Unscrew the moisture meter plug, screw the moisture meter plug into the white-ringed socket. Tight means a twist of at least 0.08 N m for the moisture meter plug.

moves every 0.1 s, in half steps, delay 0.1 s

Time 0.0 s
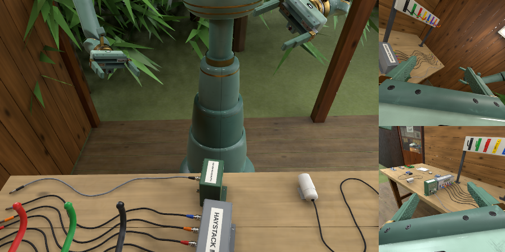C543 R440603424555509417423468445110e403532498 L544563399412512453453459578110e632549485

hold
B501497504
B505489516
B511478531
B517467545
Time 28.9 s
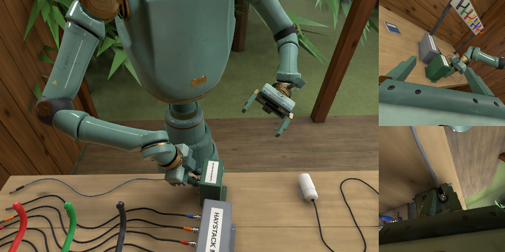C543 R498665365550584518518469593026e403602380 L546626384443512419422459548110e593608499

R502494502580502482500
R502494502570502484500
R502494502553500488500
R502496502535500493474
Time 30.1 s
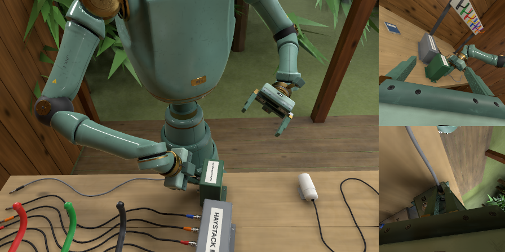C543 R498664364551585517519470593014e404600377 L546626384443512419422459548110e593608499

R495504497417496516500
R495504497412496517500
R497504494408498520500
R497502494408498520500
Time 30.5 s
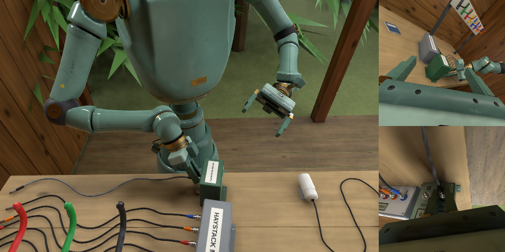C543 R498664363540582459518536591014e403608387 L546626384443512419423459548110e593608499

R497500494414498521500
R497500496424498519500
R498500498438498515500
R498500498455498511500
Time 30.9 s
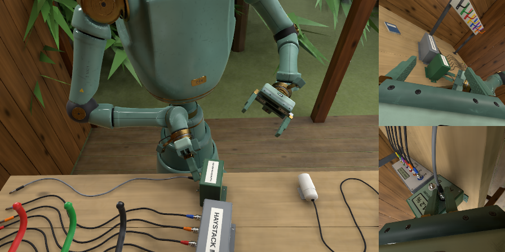C543 R498663363532546417511585552014e409618401 L546626384443512419422459548110e593608499

R498500500475500508500
R498502500500500502500e501498494
R498502500526500496512e487490484
R498504500547500491500
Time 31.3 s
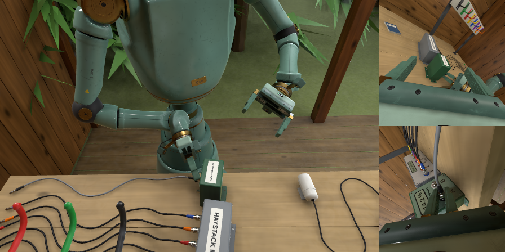C543 R498663362531538413508590542014e412620404 L546626384443512419422459548110e593608499

R498504500563500489500
R500502502577500485500e471466454
R503502504588500483500
R501502504594500482500
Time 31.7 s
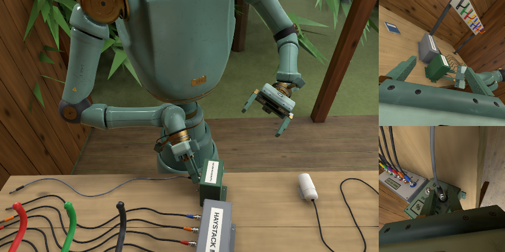C543 R498665363536572441515558580026e406615397 L546626384443512419422459548110e593608499

R501500506598500481500
R501498506594502482500
R500494502588502483500
R500494500584502483500
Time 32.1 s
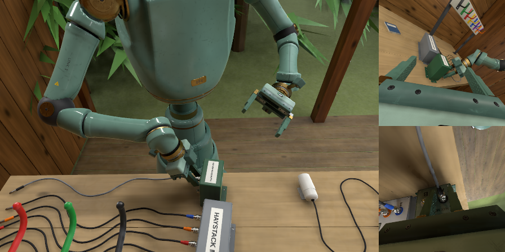C543 R498665364547588499519491598026e402604383 L546626384443512419422459548110e593608499

R500496500584502483500e532504483
R502496502580502482500
R503496504574500483500
R504494501562500485500
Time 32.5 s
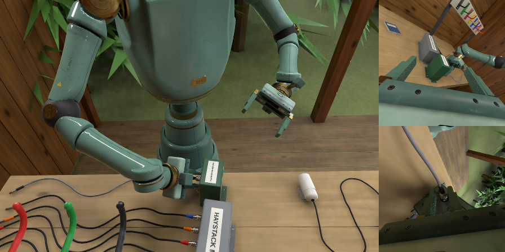C543 R498664365557567547515435575026e408603378 L546626384443512419422459548110e593608499

R502494502545500489500
R500496502521500495474
R500500502496500501500
R498502502471500508500
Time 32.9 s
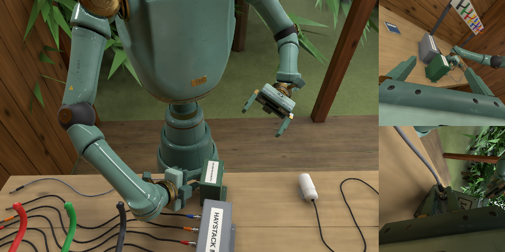C543 R498663365561549563509417555014e418605376 L546626384443512419422459548110e593608499

R498506498449500514500
R496508499434500516500
R496508499421500516500
R495508497416498517500e457494521
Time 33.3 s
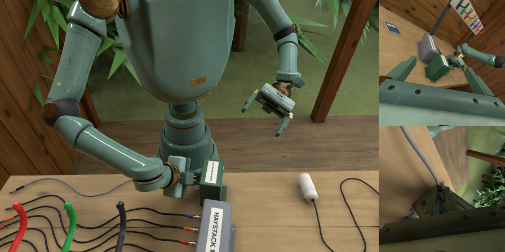C543 R498664365555575536517447583014e408602377 L546626384443512419422459548110e593608499

R495508497416496517500e476512530
R495506497417496516500e492530540
R495506497414496519500
R497504496410498519500
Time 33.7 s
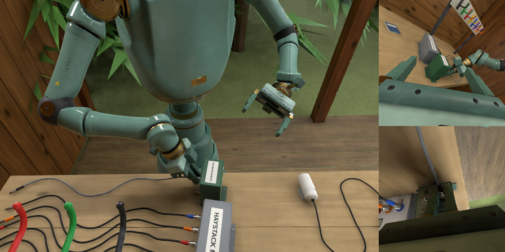C543 R498664364544588481519511597014e402604383 L546626384443512419422459548110e593608499

R497504494410498519500
R497502494412498519500
R497500494420498518500
R497500496430498516500e529524534
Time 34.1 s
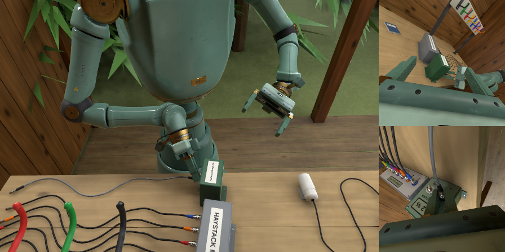C543 R498664363534560428514573567014e407616399 L546626384443512419422459548110e593608499

R498500498445498514500
R498500498463498510500
R498500500481500505500
hold
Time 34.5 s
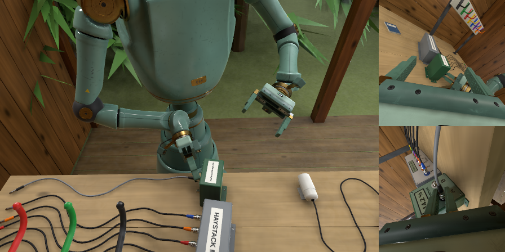C543 R498663363531532410507593536014e412620405 L546626384443512419422459548110e593608499

hold
hold
R498502500512500498512
R498502500528500496500
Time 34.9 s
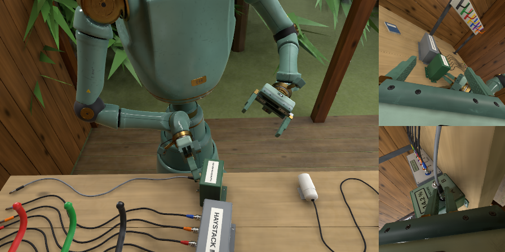C543 R498663363530532410507593536015e413621405 L546626384443512419422459548110e593608499

R500502500545500491500
R500502502561500487500e471478470
R503502504575500485500
R503502504586500483500e471460440
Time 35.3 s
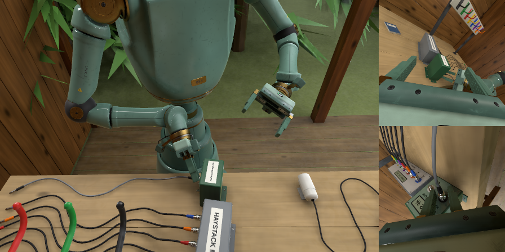C543 R497664363533561428513573567026e408618402 L546626384443512419422459548110e593608499

R503502504592500480500
R501498504594500480500
R501498504594500482500
R501496504590500483500
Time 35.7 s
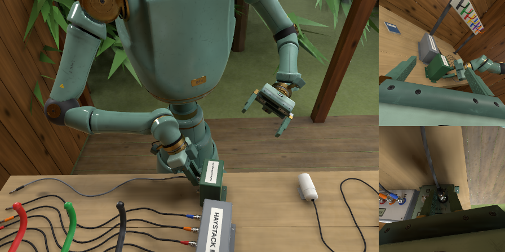C543 R498665364544588480518513597026e403608388 L546626384443512419422459548110e593608499

R500494502588502483500
R500496502588502483500
R500496500584502481500
R502494500576502483500
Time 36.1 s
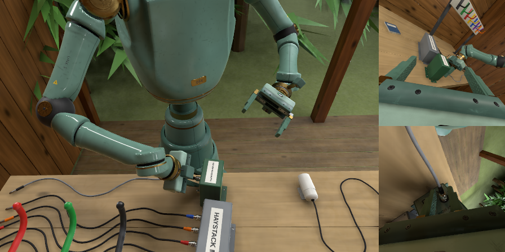C543 R498665365554576536517449584026e405601377 L546626384443512419422459548110e593608499

R502494502565500486500
R502494502547500489500
R502496502525500494474
R500500502498500500500
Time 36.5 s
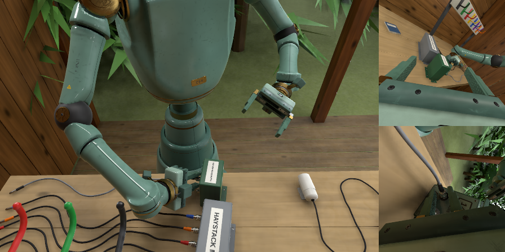C543 R498664365560550562510417556026e417604375 L546626384443512419422459548110e593608499

R498502502473500506500
R498506498451500511500
R496506499436500516500
R495508497424500517500e443484512
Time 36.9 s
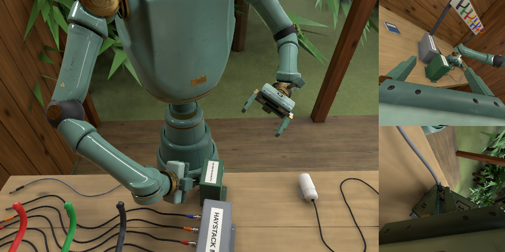C543 R498664365557566548514434574014e412602376 L546626384443512419422459548110e593608499

R493508497417498516500e456492519
R495506497417496516500e473506524
R495506497419496516500
R495506497416496517500
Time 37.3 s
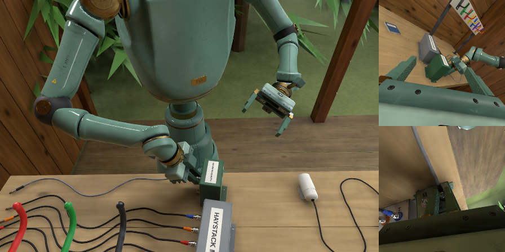C543 R498664364547588498520492598014e403601379 L546626384443512419422459548110e593608499

R495504497408496520500
R497504494406498520500
R497502494410498519500
R497500496418498518500
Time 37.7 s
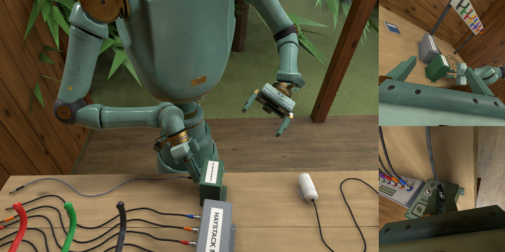C543 R498664363537571440517559579014e405612393 L546626384443512419423459548110e593608499

R497500496430498516500e532528536
R498500498445498514500
R498500498461500510500
R498500500486500504500
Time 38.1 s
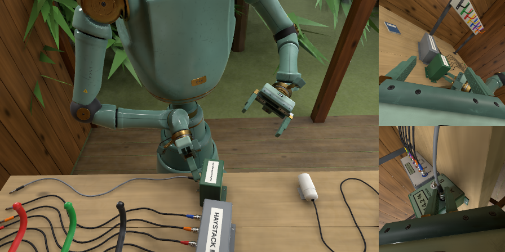C543 R498663363531537412508591541014e412619402 L546626384443512419422459548110e593608499

R498502500512500500512
R498504500536500495500
R498504500553500490500
R500502502569500486500e470472460
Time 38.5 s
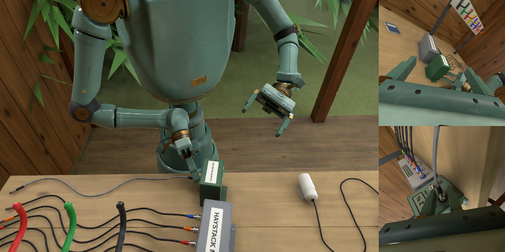C543 R497664362531548418510584553026e411619402 L546626384443512419422459548110e593608499

R503502504583500484500
R503502506592500480500e471450429
R501500506598500479500
R501498506596500482500
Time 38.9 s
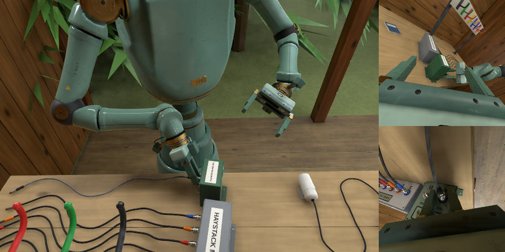C543 R498665363540583460517536592026e404611392 L546626384443512419422459548110e593608499

R501496504590500483500
R500494502586502483500
R500494500584502483500e521492479
R502496500584502483500
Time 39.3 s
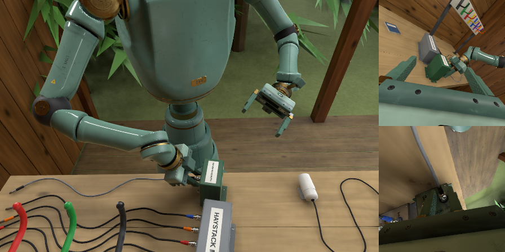C543 R498665364550585517518470594026e403600378 L546626384443512419422459548110e593608499

R503496504580502482500
R502492502570502484500
R503494504555500488500
R503496504537500490474
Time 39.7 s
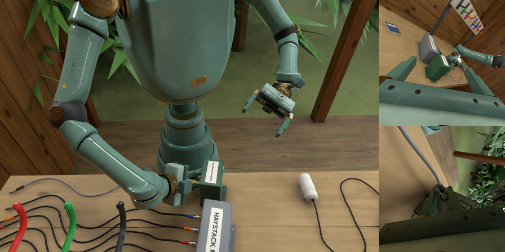C543 R498664365559556558512423563026e413603376 L546626384443512419422459548110e593608499

R500498502510500497500
R500502500484500504500
R498504498461500510500
R498506498444500514500
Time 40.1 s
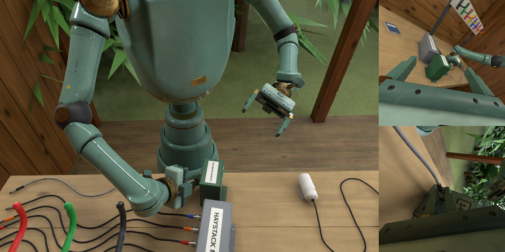C543 R498664365559555559511422562014e416604376 L546626384443512419422459548110e593608499

R496508499430500516500e441484513
R495508497419500516500e448488518
R495508497416498517500e463498522
R495506497417496516500e482516529
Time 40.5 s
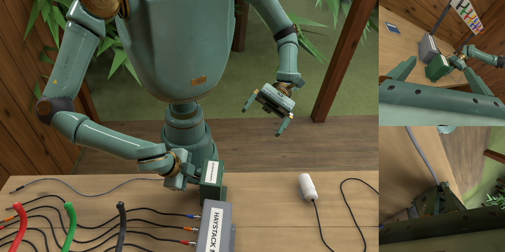C543 R498664364551584518519468593014e405601378 L546626384443512419422459548110e593608499

R495506497417496516500
R497506496412496519500
R497504496408498520500
R497502494408498520500
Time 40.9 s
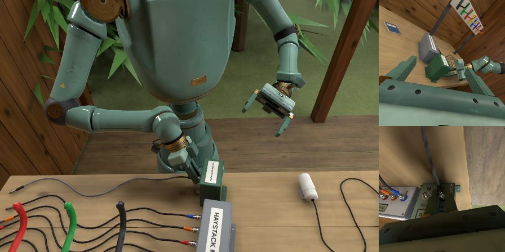C543 R498664363540583460519535592014e403608387 L546626384443512419423459548110e593608499

R497500496412498519500
R497500496424498517500
R498500498438498515500e528522528
R498500500453498511500
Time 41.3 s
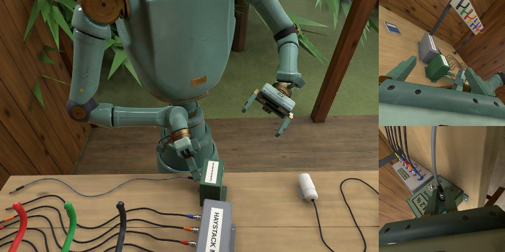C543 R498663363532547418511584553014e409619402 L546626384443512419422459548110e593608499

R498500500469498509500
R494500501486500504500
R490500503
R488500504
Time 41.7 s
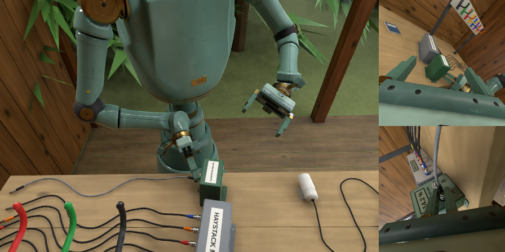C543 R498663362530531410507593535014e413621405 L546626384443512419422459548110e593608499

hold
hold
R494502503512500498512
R498502500526502496500
R500502500545502491500
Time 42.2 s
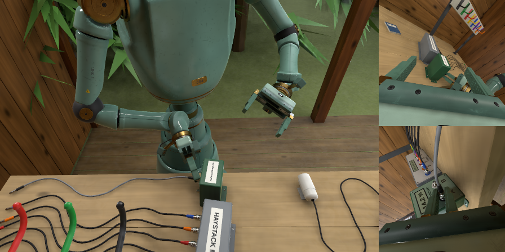C543 R498663362531534411507592538015e412620404 L546626384443512419423459548110e593608499

R504502501561500487500e475478469
R503502504575500485500
R501502504586500483500
R501502506594500482500e473446425
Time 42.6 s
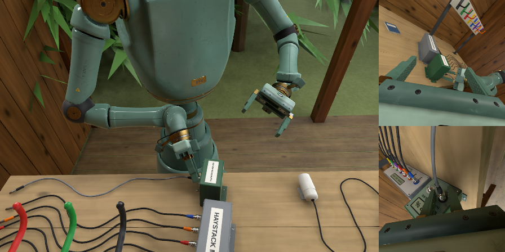C543 R497664363534565433514567572026e407616399 L546626384443512419423459548110e593608499

R503498506598500479500
R503496504594500480500
R501496504590502483500
R500496502586502483500e512474460
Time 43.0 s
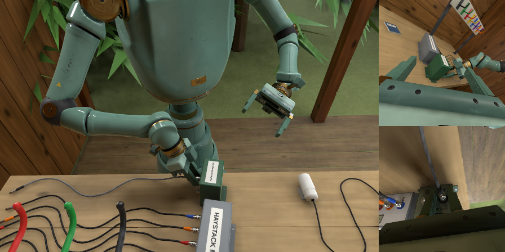C543 R498665364545588489518503598026e402604383 L546626384443512419422459548110e593608499

R500494500586502483500e530504483
R502494500584502481500
R503494504576500483500
R503494504564500484500
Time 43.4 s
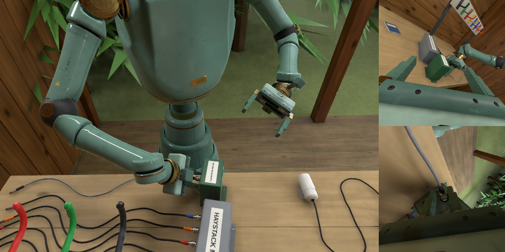C543 R498665365555572541516442580026e408603378 L546626384443512419422459548110e593608499

R502494502547502489500
R502496500525502494474
R500500502498500500500
R500502502473500508500
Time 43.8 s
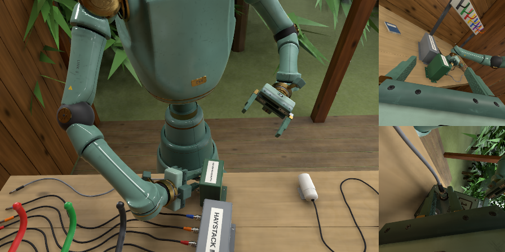C543 R498664365561548563510417554026e418606376 L546626384443512419422459548110e593608499

R498506498451500513500
R496508499436498516500
R496508499423498515500e445486514
R495508497417498516500e455494521
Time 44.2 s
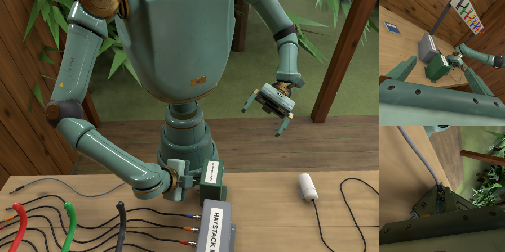C543 R498664365556571543516440578014e409602377 L546626384443512419422459548110e593608499

R495506497416498517500e472508528
R495506497416496517500
R495506497414496517500
R497504496412496519500
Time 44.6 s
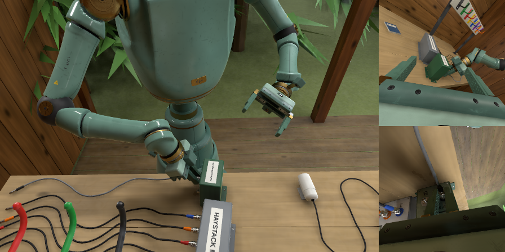C543 R498664364546588490520501598014e402604383 L546626384443512419422459548110e593608499

R497502494410498519500
R497502494410498519500
R497500496418498518500
R497500496430498516500e530526536
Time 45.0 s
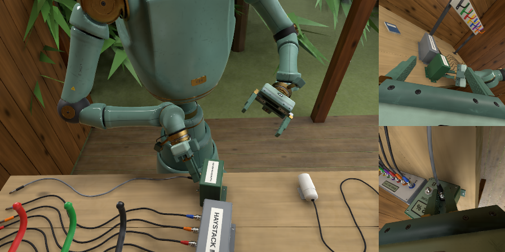C543 R498664363535566434515566574014e406616399 L546626384443512419422459548110e593608499

R498500498445500514500
R498500498461500510500
R498500500486500504500
R498502500512500500512
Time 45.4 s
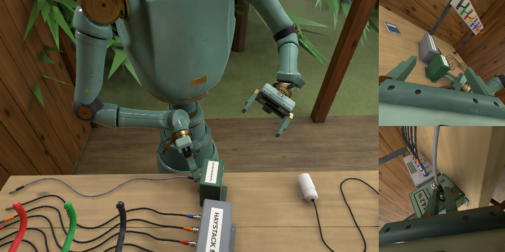C543 R498663363531534411508592538014e412621406 L546626384443512419422459548110e593608499

R498504500536500495500
R498504500553500490500e474482472
R500502500569500486500
R500502502583500484500
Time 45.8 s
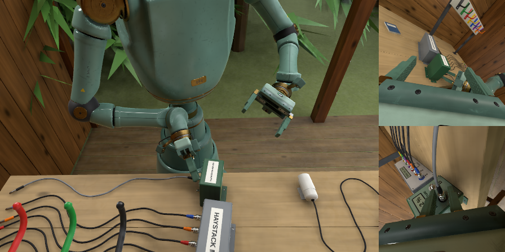C543 R497664363532552421511581558026e409619403 L546626384443512419422459548110e593608499

R503500506590500483500e474454433
R503500508594500480500
R501500506594500480500
R501498504592500482500
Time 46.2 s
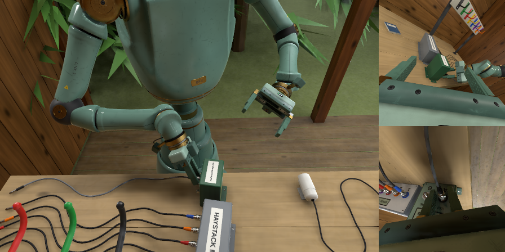C543 R498665364541585467518528594026e403610390 L546626384443512419422459548110e593608499

R500494502590502483500
R500494500588502483500
R500494500586502481500
R502494502580502482500
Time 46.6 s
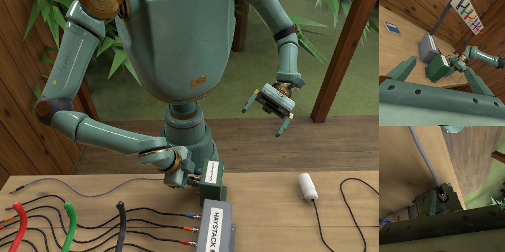C543 R497665365552582524518462591026e404601378 L546626384443512419422459548110e593608499

R504494501570500484500
R504494501555500488500
R502496502535500493474
R500498502508500499500
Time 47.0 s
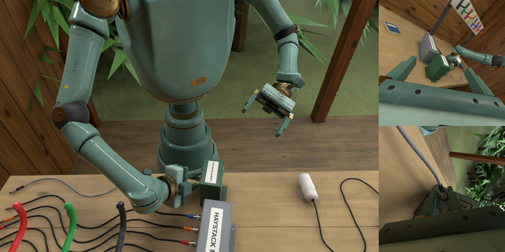C543 R498664365560553560511420559026e416604375 L546626384443512419422459548110e593608499

R498502500482500505500
R498506498459500510500
R496506499441500513500
R496508499428500517500e441484513
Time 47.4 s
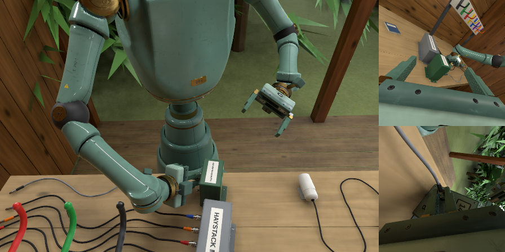C543 R498664365559559555512426566014e413603376 L546626384443512419422459548110e593608499

R495508497420498518500e452490517
R495508497417496516500
R495506497419496516500
R495506497417496516500
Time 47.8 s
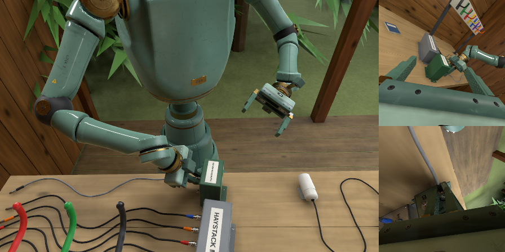C543 R498664364549586510519478596014e403601379 L546626384443512419422459548110e593608499

R495506497410496517500
R497504494406498520500
R497502494408498520500
R497500496416498519500
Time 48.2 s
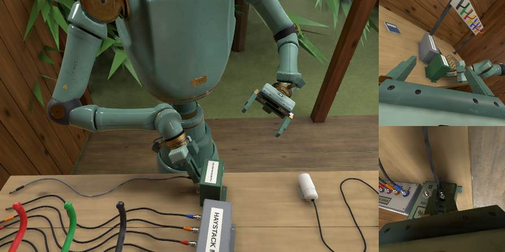C543 R498664363539578451518546587014e405611391 L546626384443512419422459548110e593608499

R497500496426498517500
R498500498438498515500
R498500498455500511500
R496500501471500508500
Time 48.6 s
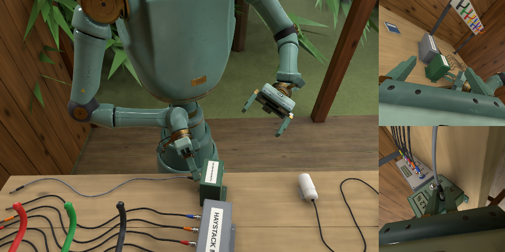C543 R498663363532542415510588547014e411619403 L546626384443512419422459548110e593608499

R492500501
R488500502
R488500502500500500500
hold
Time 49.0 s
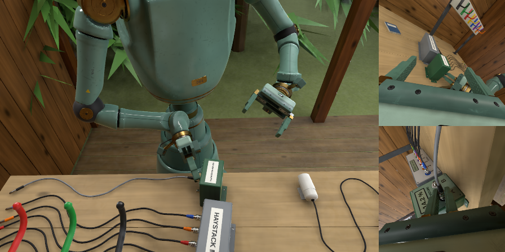C543 R498663363531532410507593536014e412620405 L546626384443512419422459548110e593608499

hold
R494502501512502498512e495496493
R498502500526502496500
R502502500543502492500
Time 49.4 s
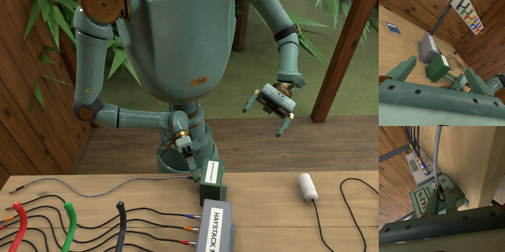C543 R497664363531534411507592538024e412620404 L546626384443512419423459548110e593608499

R504502499561502489500
R502502502577500485500e471468454
R501502504586500483500
R501502506594500482500
